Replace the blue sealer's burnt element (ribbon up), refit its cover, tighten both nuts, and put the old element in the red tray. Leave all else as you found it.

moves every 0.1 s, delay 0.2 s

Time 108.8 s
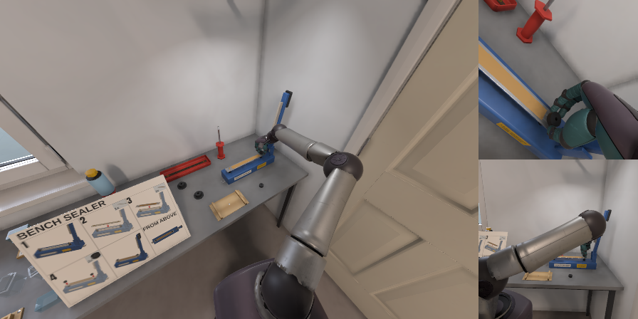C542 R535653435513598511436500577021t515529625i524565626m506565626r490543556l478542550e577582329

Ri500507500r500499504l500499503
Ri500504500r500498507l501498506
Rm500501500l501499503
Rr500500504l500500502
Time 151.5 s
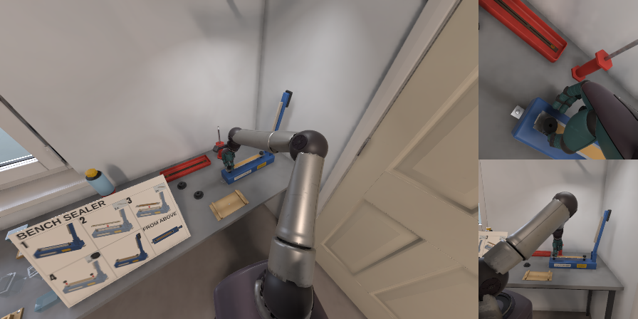C542 R487656407513597480446524581039t510520624i523574625m506574625r490540566l479539560e549566333

R503494495506472507500t502501500e544528503
R502496497504466506500e546543510
R503497497503464505500e542549512
R502497497503464506500
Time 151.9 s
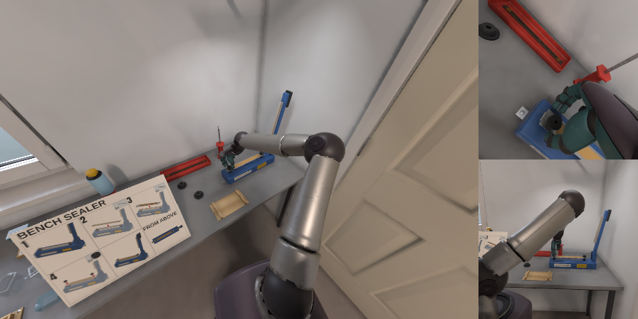C542 R486654404507600493426510566040t515519625i523574625m506574625r490540566l479539560e562569331

R502498497503464506500
R502500498503464506500
R502501498503470504500
R502501498502481503500
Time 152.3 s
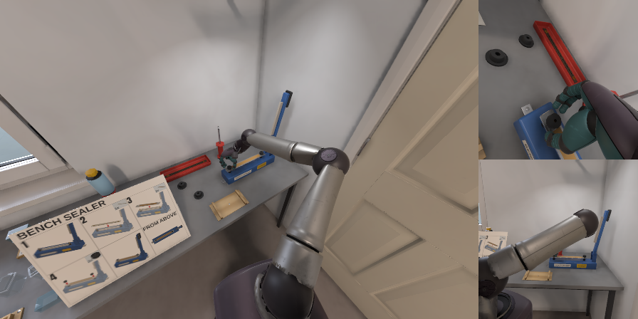C542 R487654404503600498407503536039t515520625i523574625m506574625r490540566l479539560e570581334

hold
R500499499
hold
hold
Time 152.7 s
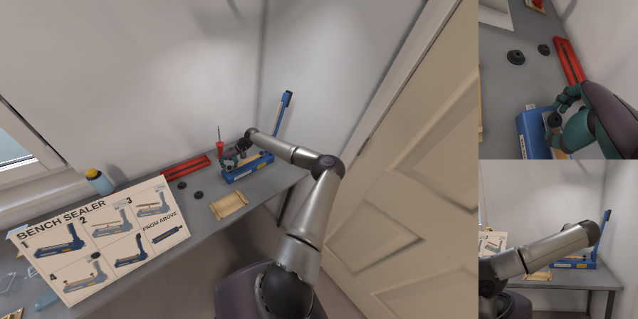C542 R487654403500600500401500515039t515520625i523574625m506574625r490540566l479539560e572591336

Rt500506500i500495500m500495500
hold
Rt500506500i500495500m500495500
Rt500505500i500495500m500495500
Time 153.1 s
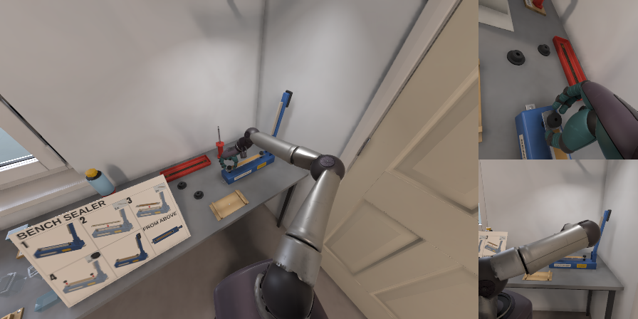C542 R487654404500600500401500515032t515524625i523570625m506570625r490540566l479539560e572591336

Rt500505500i500495500m500495500
Rt500505500i500495500m500495500
Rt500502500i500495500m500495500
Rt500500499i501500500m500495500
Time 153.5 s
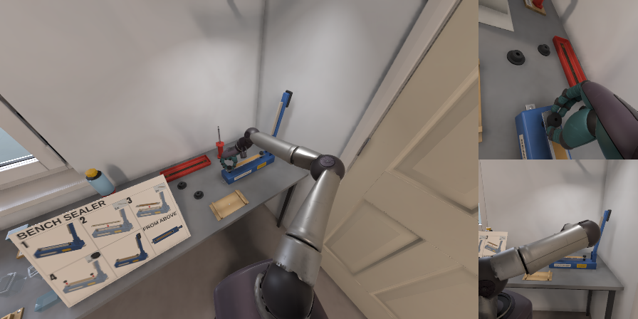C542 R487654404500600500401500515022t515528625i523565625m506565625r490540566l479539560e572591336

Rt500503499i500498499m500499499
Rt501511497i499495498m500497498r500500499l500500499
Rt501517495i499492498m500495497r500500497l501500497
hold
R500499499500503500500t501515496m500494498r500500497l501501497
R499499499500521500500r500500497l501500497
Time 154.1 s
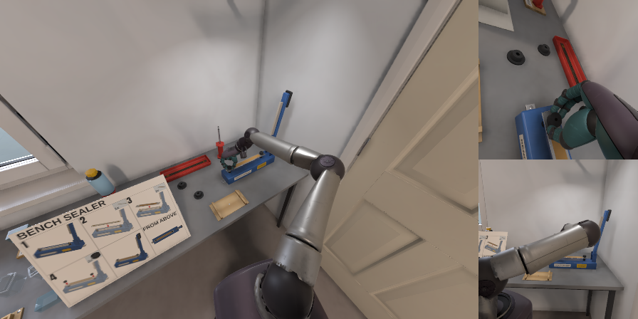C542 R487654404500600500401500515018t515530624i524564625m506562625r490540565l479539559e572591336

R499499499500541499500e496451479
R499499498500554499500t502515496r500500497l500500498
R499500498500557500500
R500500498501554501500t504516496i498493498r499501497l500500498
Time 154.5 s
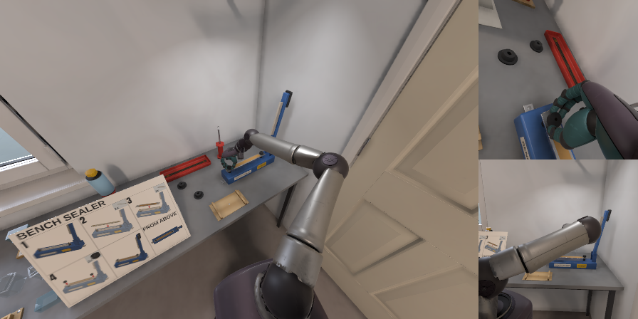C542 R487654404500600500406500533017t514530624i524563625m506562625r491540561l480539555e572585334

R500498499501540501500t506518495i498493498m500493497l500501498
Rt507521493i498492497m500492496
Ri498491497m499491496r500501499l500501499
Rt507521493l500501499
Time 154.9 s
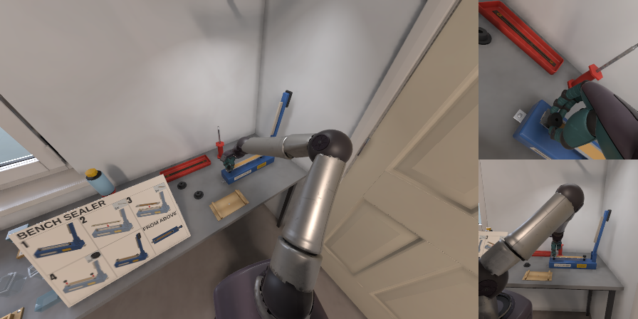C542 R487654404500600500441501581017t512530624i524562625m506562625r490541558l479540553e555559325

Rr500501499
hold
R500499499500507500500
R500500499500521500500t507521493r500502499
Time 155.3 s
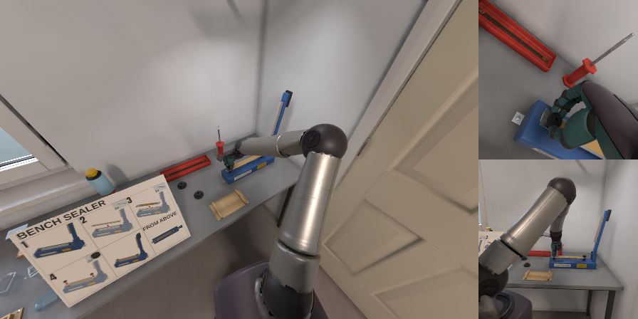C542 R487654404500600500447500585017t513531624i523563625m505562625r490541557l478541552e551555323

R500500499500535499500e424470481
R500499499501540500500
R500498500501530500500
hold
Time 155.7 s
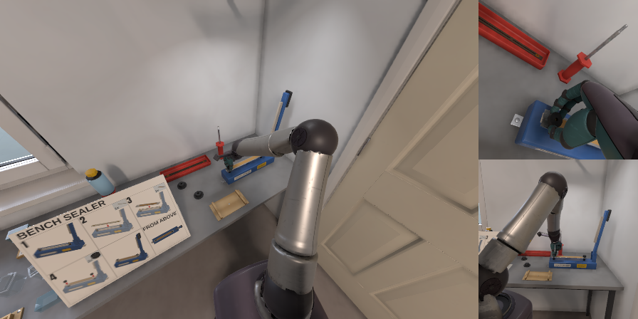C542 R487654404500600499463501593017t514531624i523563625m505562625r490543556l478541551e540550320

hold
hold
hold
R500499500500519500500
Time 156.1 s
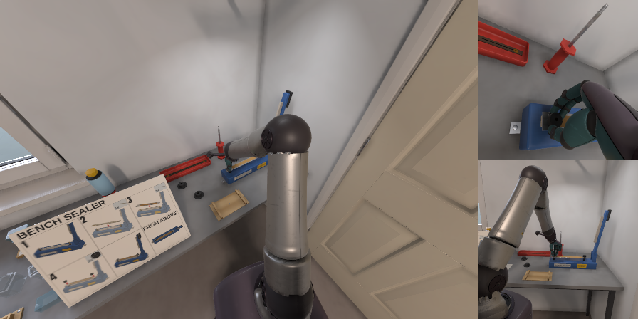C542 R487654404500600500488500599017t513531624i523563625m505562625r490543556l478541551e526546316

R500499500500538500500e457501494
R500498499500544499500t508521493i499490497
R500498499501532499500
hold
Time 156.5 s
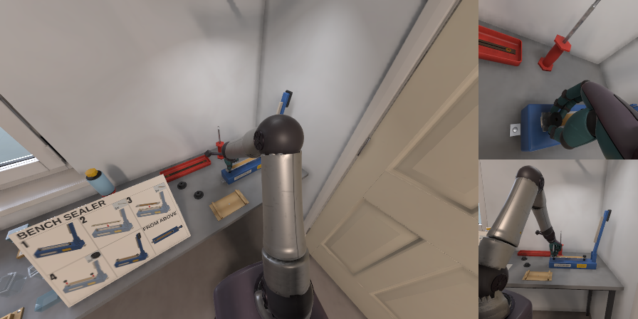C542 R487654404500600499504501600017t513531624i523563625m505562625r490543556l478541551e519546315

hold
Rt510521493
hold
hold
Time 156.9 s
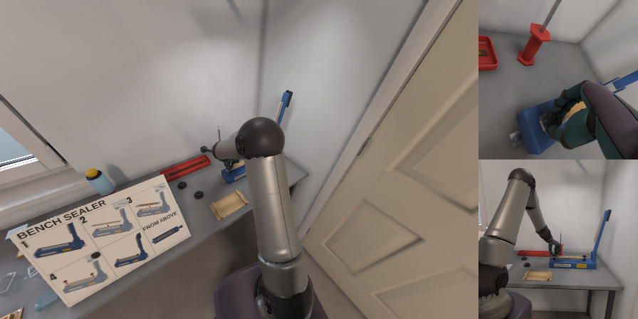C542 R487654403500600500531500595017t512531624i524562625m506563625r490543556l478541551e512547314

hold
R501499500500525500500t511521493
R501499500500545500500
R500499500500544500500
R500499499500527500500
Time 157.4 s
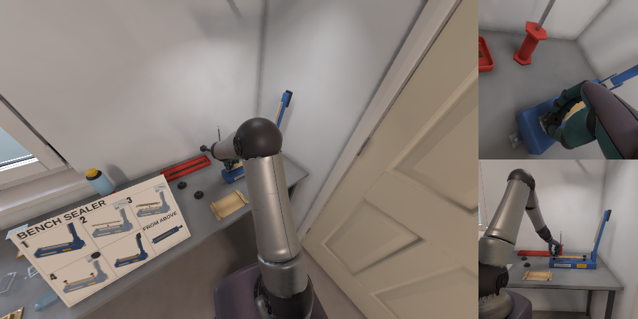C542 R487654404500600500542500591017t513531624i524562625m506562625r490543556l478541551e511547315

R500498499500511500500t513521493
hold
hold
hold
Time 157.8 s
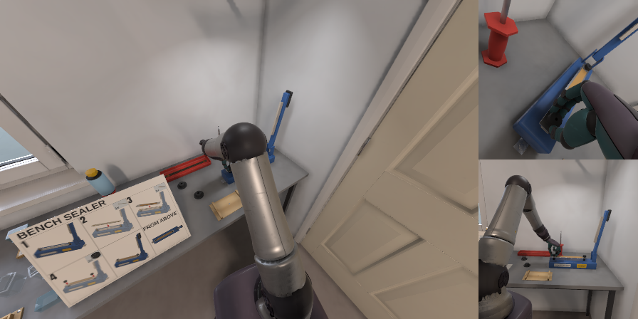C542 R487654403500600500568500574017t512531624i524562625m506563625r490543556l478541551e504551317

R501499500t507511497i498495498m500495498
Rt499500500i500499500m500499500
Rt500498500i500502500m500502500
Rt501496500i500504500m500504500
Rt503490500i500511500m500511500r500499502l500499502
Rt504489500m500509500r500496504l500499504
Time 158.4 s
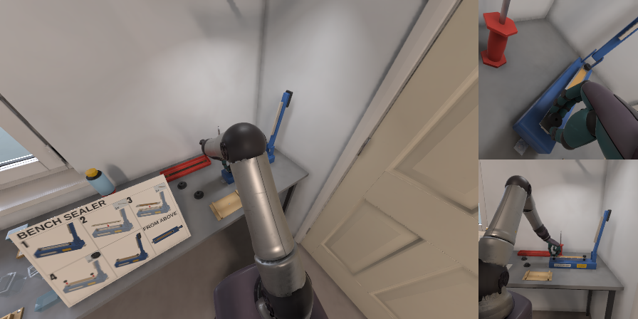C542 R487654404500600500568500573021t510529624i524563625m506565625r490543556l478541551e504551317

Rt503493500i500507500r500499505l500499503
R501499499t502498500i499502500r500499503l501499505
Rt501501500r500501504
Rl501499504
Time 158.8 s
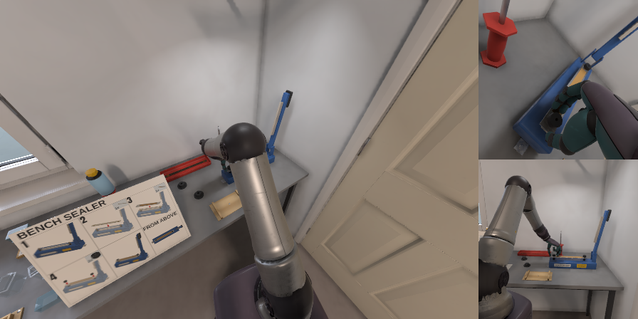C542 R487654404500600500568500573040t514519624i524573625m506574625r490541560l478540554e504551317

R501499499500489500500r500500503l500500502
R501499500500470500500m501500500
R502499500500452500500r500500502e533483492
R502500499500442500500r500499502
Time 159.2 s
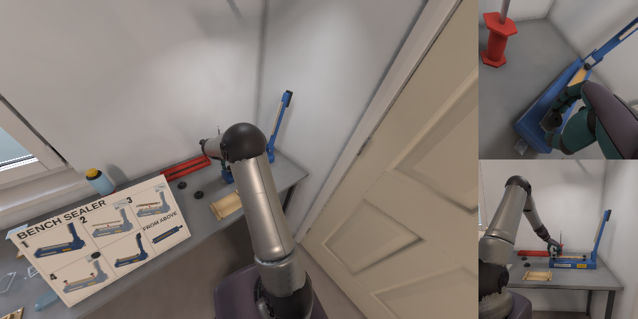C542 R487654404500600500567500574040t515520624i524574625m506574625r490541564l479539559e504551317

R501500498500440501500
R501500498500443501500
R501500499500447501500
R501499500501450501500e593524523
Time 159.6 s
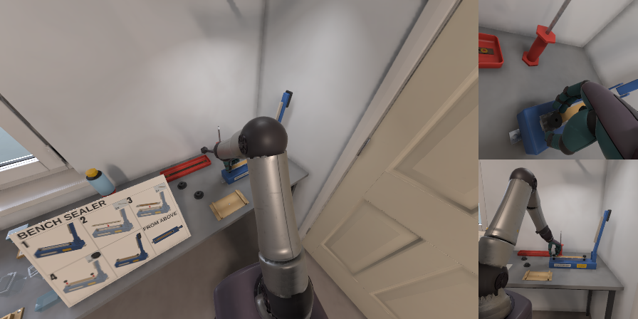C542 R487655404501600499515501599040t515520624i523574625m507574625r490540566l478539559e516546315

R501498500501451501500
R501497500501449502500
R502495501500446502500
R502495501500442502500
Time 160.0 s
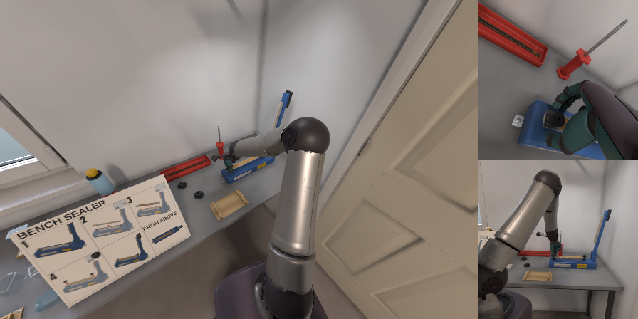C542 R487655403502600499457502590039t515520624i523574625m507574625r490540566l478539559e543552321

R503495501500439502500
R502496500500443503500
R502498500500460503500
hold
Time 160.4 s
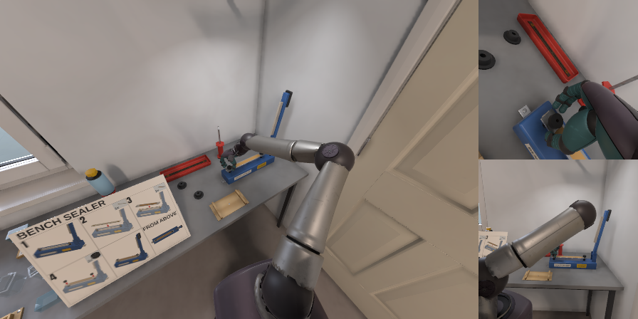C542 R487654403502600500412502547039t515520624i523574625m507574625r490540566l478539559e570577331

hold
hold
hold
Rt500502500i500498500m500498500
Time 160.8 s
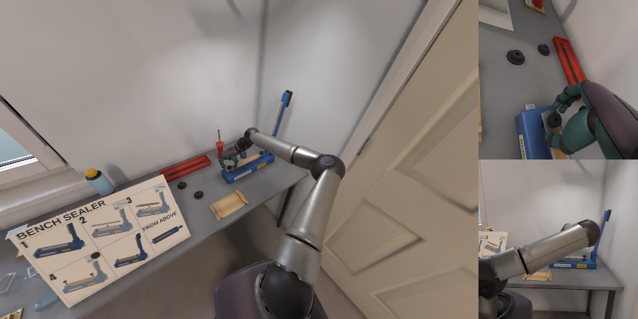C542 R487654404500600501401499514039t515520624i523574625m507574625r490540566l478539559e572590336

Rt500505500i500495500m500495500
hold
Rt500504500i500495500m500495500
Rt500504500i500495500m500495500
Ri500495500m500495500
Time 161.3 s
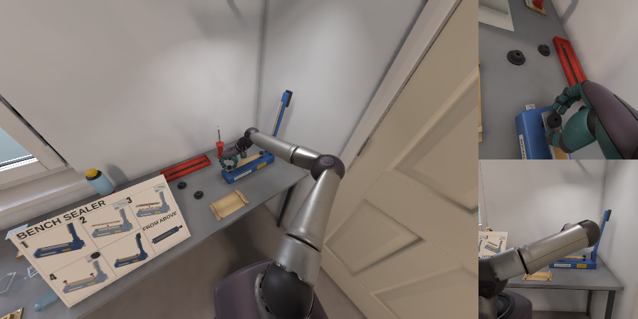C542 R487654404499600500401499514032t515524624i523570625m507570625r490540566l478539559e572591336

Rt500504500i500495500m500495500
Rt500504500i500495500m500495500
Rt500504500i500495500m500499500
Rt500504499i500497499m499497499
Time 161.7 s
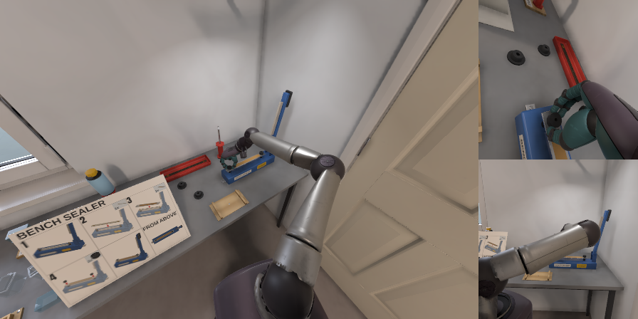C542 R487654404499600500401499514021t515528624i524564626m507564626r490540566l478539559e572591336

Rt501512497i499495498m499494497r500500497l500500498
Rt501517494i498492497m499491496l501500497
Rt501516495r500500497
R500499499500515499500t501517495i499491497m500491497r500500497l501501498e503487493
R500499499500536499500i499490497r500500497l501500498
R500499499500553499500t501518495r500500497l500500498
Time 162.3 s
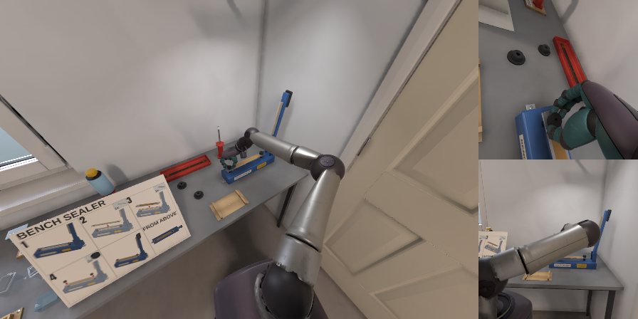C542 R487654404499600500401499514018t515530624i523562625m506563625r490540563l479539557e572591336

R500500499500558500500t503518494r500500497l500500498
R500500499501558500500t507519494m500490496l500500498
R501499500501544501500t511519494r499501497l500501498
R501497499501527501500l500501498
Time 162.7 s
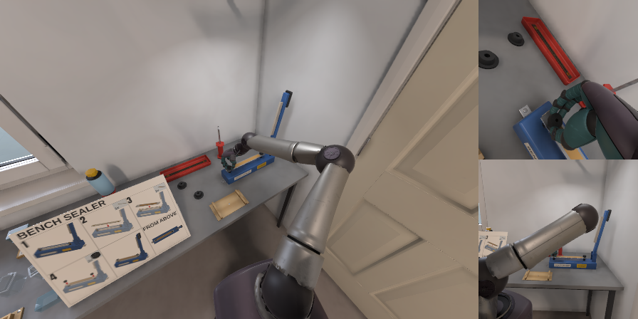C542 R487654404501600499419501558016t509530624i525560625m506562625r491540560l479540554e568573330

Rt516519494m498489495
hold
Rt517519494i497492497r500502499l500501499
hold
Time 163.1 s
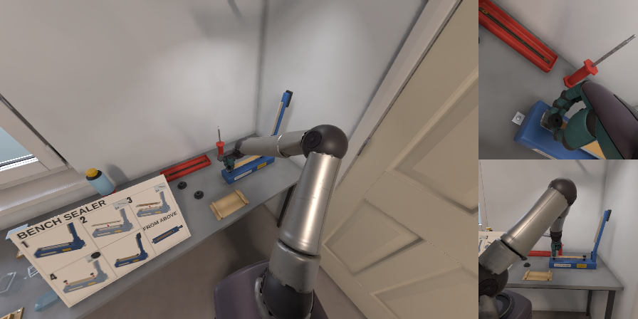C542 R487654404500600500446500584015t506532623i524560625m507563625r490541557l479541552e552556323

Rt517518494i497490496
hold
hold
R499497498
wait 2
R499499498500516500500i497488496m500491496
R499499498500532500500
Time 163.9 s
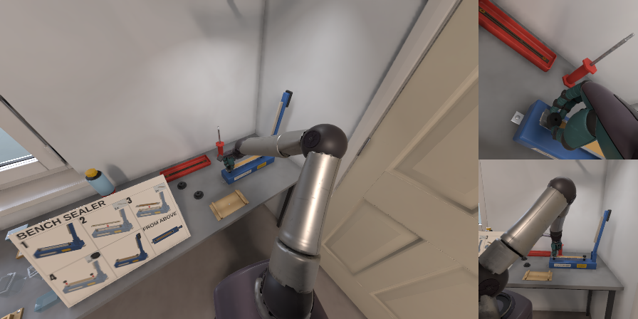C542 R487654403500600500447500585014t509532623i524561625m505561625r490542556l478542551e551555323

R499498498500543500500e413468477
R499496498501535500500
R499496499501521500500
hold
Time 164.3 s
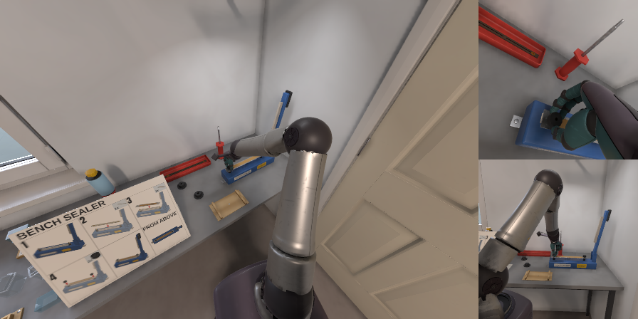C542 R487655404500600499476501597014t508532623i525561625m505561625r490542556l478542551e530547317

hold
hold
hold
R499498499500521500500
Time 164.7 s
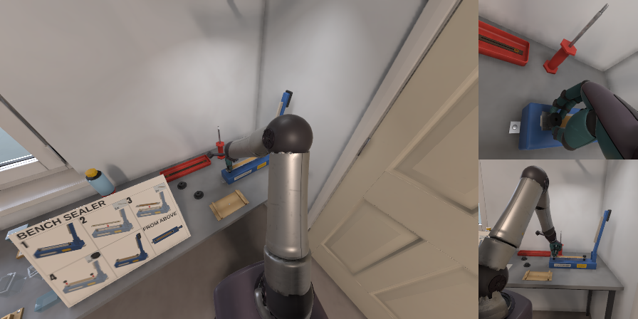C542 R487654403500600500487500599014t507532623i525561625m505561625r490542556l478542551e527546316

R499498499500540500500
R499497498501545500500e451503494
R499497498501532499500
hold
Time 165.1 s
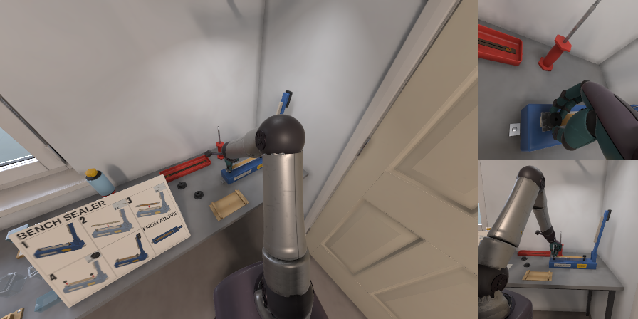C542 R487654404500600499503501600013t507533623i525561625m505561624r490542556l478542551e520546315

hold
R502498500500503500500
Rt513518494m500488495
Rt510514496i497491497m500491496
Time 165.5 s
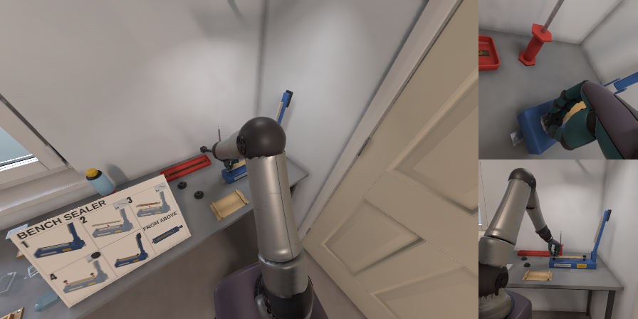C542 R487654403500600500530500595015t512532623i525561625m505563625r490542556l478542551e513547314

Rt504505499i499497499m500497499
R502498499t500499500i500501500m500501500
Rt500497500i500504500m500503500
R502498499t501495500i500506500m500505500
Rt503485500i500516499m500514499r500500503l500498504
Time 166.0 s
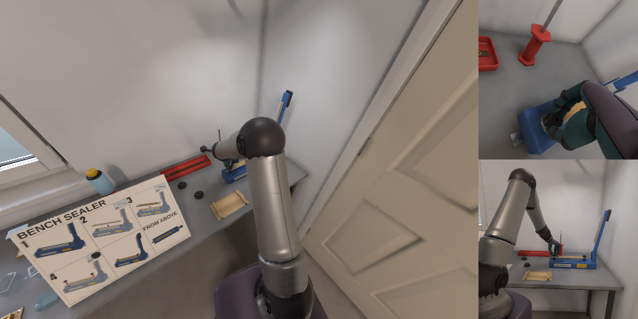C542 R487654403500600500531500595019t511530624i525562625m505565626r490542556l478542551e513547314

Rt503488501i499515500m501511500r500499504l500499503
Ri499509500r500498507l501498506
Rl500500503
Rt501500500r500500503l500500503
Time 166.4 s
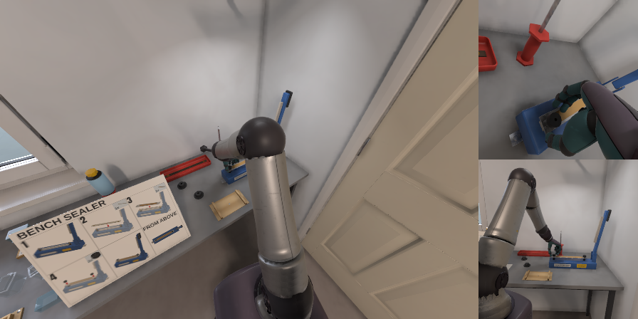C542 R487654404500600500531500595045t514517624i525578625m506577625r490542559l478540554e513547314

R501497499r500500502l500500502
R501485499r500500502
R502472498500499500500
R506464492500496500500r500500501l501500501
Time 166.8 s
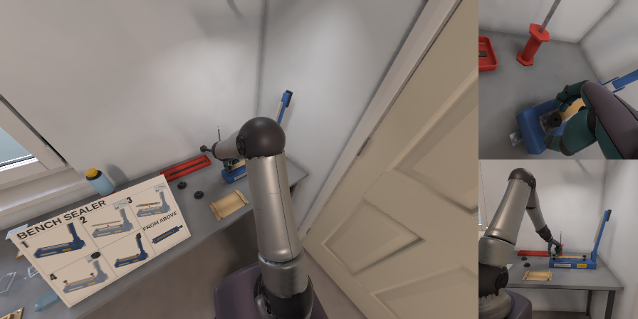C542 R487653403500600500531500595046t515516624i524578625m506577625r490541564l478540558e513547314

R511465485500491500500
R516472477500485500500
R520478471500480500500l500499501
R521482468500477500500
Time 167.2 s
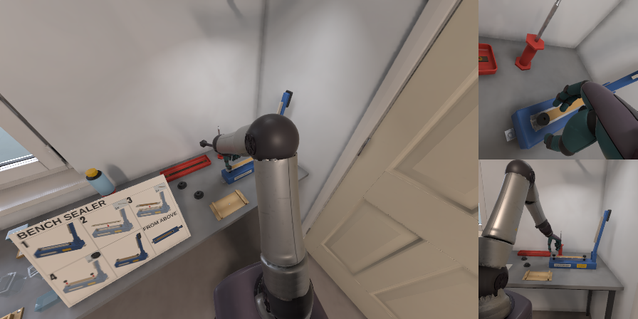C542 R489643401500600500526500597046t515516624i524578625m506577625r490541566l479540559e517542309

R522482467500475500500
R521480469500475500500
R520479472500477500500
R516481478500481500500
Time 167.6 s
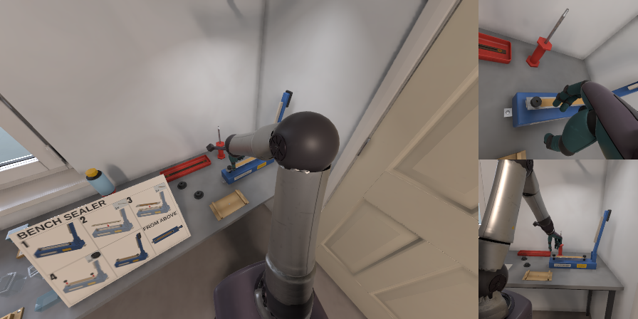C542 R496637391500600500500500600046t515516624i524578625m506577625r490541566l479539560e527536297

R511484483500485500500
R506490490
R503494495499495501500
hold
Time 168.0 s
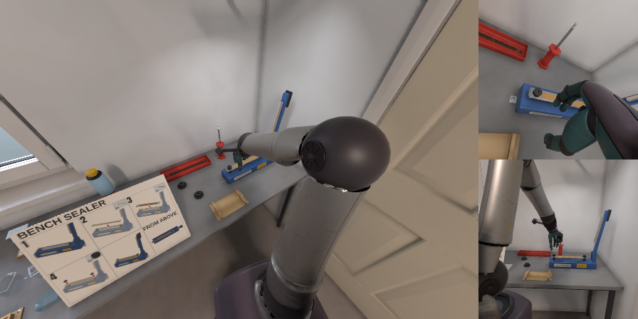C542 R500631384501600501479500598046t515516624i524578625m506577625r490541566l479539560e536533288

hold
R501500499500500500500
hold
hold
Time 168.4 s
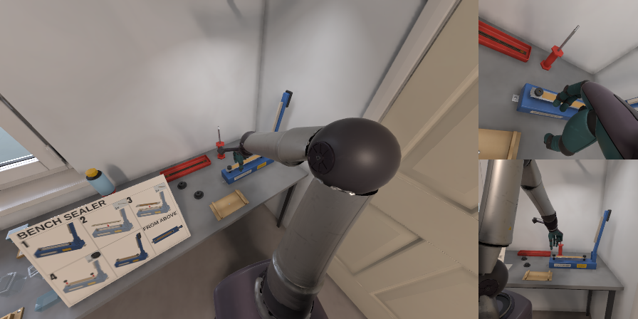C542 R501630383500600500476500597046t515516624i524578625m506577625r490541566l479539560e538532286

hold
R500499499
hold
hold
